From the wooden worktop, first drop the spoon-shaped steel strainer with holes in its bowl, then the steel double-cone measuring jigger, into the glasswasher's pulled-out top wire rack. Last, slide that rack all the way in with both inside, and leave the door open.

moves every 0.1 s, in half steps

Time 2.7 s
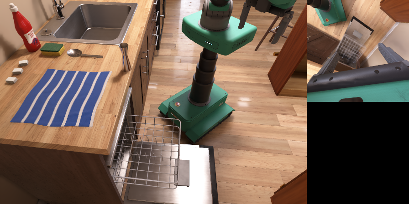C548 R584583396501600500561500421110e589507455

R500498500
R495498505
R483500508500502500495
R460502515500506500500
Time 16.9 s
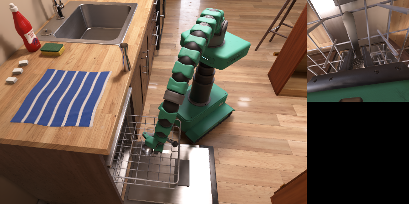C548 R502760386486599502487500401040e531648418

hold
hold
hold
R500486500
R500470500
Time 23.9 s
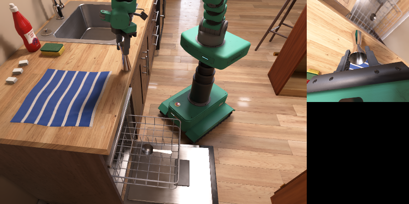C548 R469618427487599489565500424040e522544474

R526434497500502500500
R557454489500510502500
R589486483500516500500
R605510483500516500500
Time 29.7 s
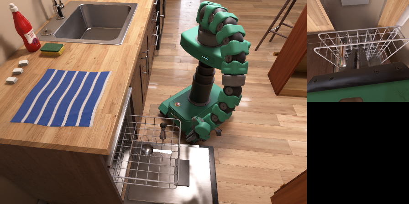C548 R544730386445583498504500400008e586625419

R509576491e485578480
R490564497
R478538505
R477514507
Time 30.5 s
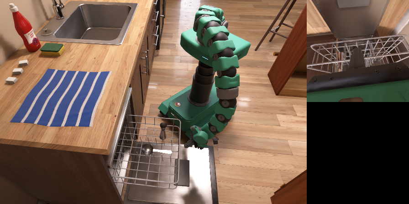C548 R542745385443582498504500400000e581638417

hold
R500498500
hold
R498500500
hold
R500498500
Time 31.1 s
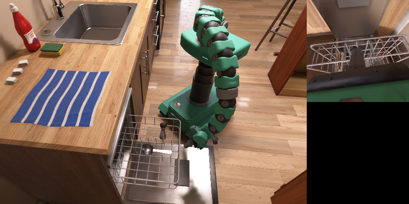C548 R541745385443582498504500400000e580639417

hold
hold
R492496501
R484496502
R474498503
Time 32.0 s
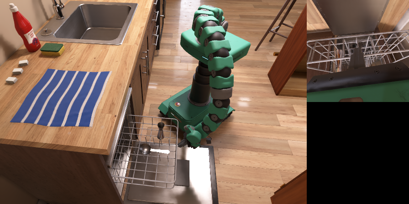C548 R533745386441581498504501400000e574639417

R420498508498500514500
R408498510498500516500
R405498510498500518500
R399498513498500518500
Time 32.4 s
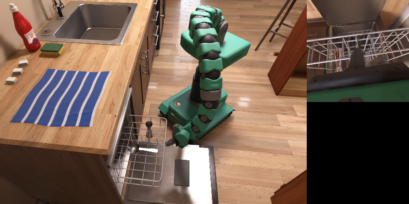C548 R516745388434575497504500400000e563644420

R401498513498500518500
R403498512498500518500
R403498510498500518500
R403496510499500520500
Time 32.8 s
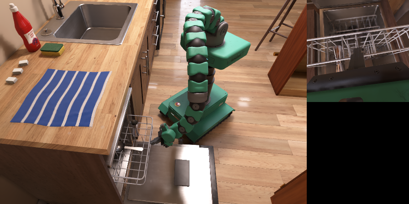C548 R492745392423564497504500400000e550651423

R403496510499500520500
R403498512498500516500
R403498512498498512500
R405496512499498508500
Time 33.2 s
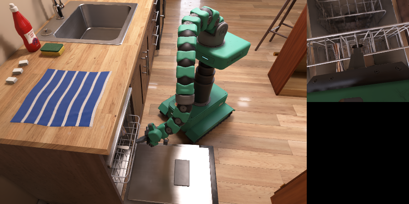C548 R471745394416554497504500400000e537659428

R409496512
R420496508
R433496509
R450496506
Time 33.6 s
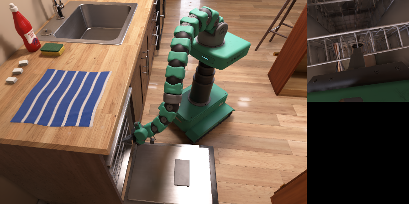C548 R455746396415553497504500400000e525662431

R464496505
R472496502
R476494501
R482494500
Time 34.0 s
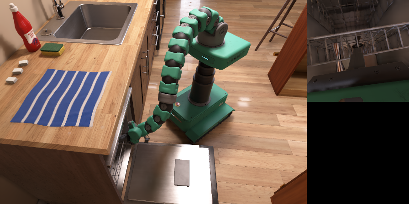C548 R446746398415553496505500400000e520663433

R486496502
R490498501
hold
hold
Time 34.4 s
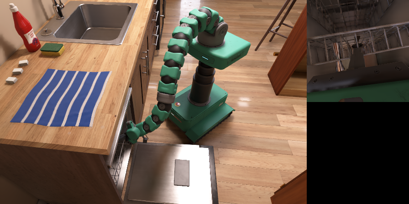C548 R445745398415553496505500400000e520663433

R506498501e505500493
R520496499500500500510e515492488
R548494494500500500508
R567490491500500500539
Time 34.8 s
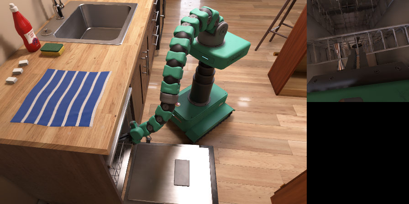C548 R449745397415553496505500400009e523662431

R588482491
R597472490500502500540
R601466487500502500540
R599466489502502500540
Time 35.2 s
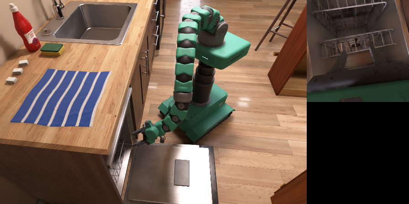C548 R471739394415553496505500400078e537654427

R590468493502500500538
R576474492500500500524
R554482493
R536488495e530488486
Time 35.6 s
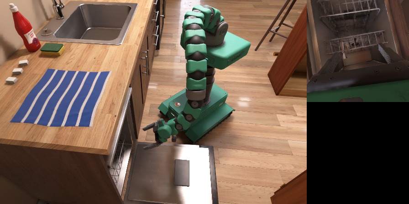C548 R485735392415553496505500400110e550648425

R516492500
hold
hold
hold
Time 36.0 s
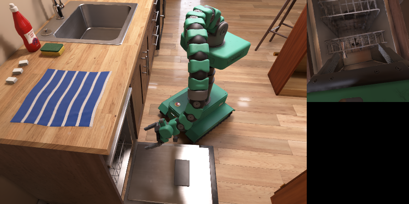C548 R486734392415553496504500400110e552647423

hold
hold
hold
hold
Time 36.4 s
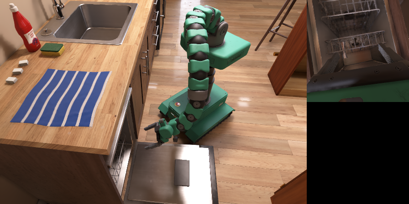C548 R486734392415553496504500400110e552647423

hold
hold
hold
hold
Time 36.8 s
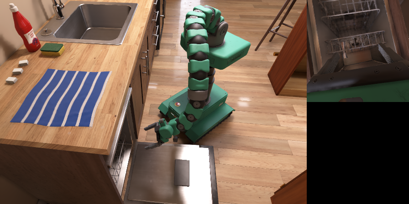C548 R486734392415553496504500400110e552647423

done
